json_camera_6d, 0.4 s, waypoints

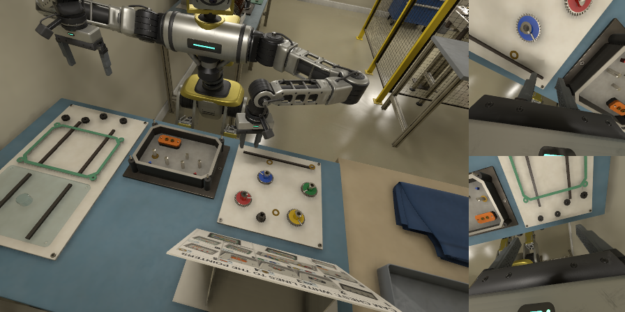R -448 -279 725, -15 61 78, -96 -26 2, 110. L 50 -42 802, -11 62 77, -99 4 -17, 39. Base. Camera 692, 11 -62 -77
{"right": {"position": [-0.448, -0.279, 0.725], "rotation": [-0.220, 0.746, -0.629, -0.964, -0.265, 0.023], "gripper": 0.110}, "left": {"position": [0.050, -0.042, 0.802], "rotation": [0.132, 0.781, -0.610, -0.985, 0.035, -0.168], "gripper": 0.039}, "base": [0.000, 0.000, 0.000]}

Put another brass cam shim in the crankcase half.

{"right": {"position": [-0.448, -0.279, 0.725], "rotation": [-0.220, 0.745, -0.629, -0.964, -0.265, 0.022], "gripper": 0.110}, "left": {"position": [0.132, -0.019, 0.837], "rotation": [-0.181, 0.756, -0.629, -0.978, -0.206, 0.034], "gripper": 0.040}, "base": [0.000, 0.000, 0.000]}
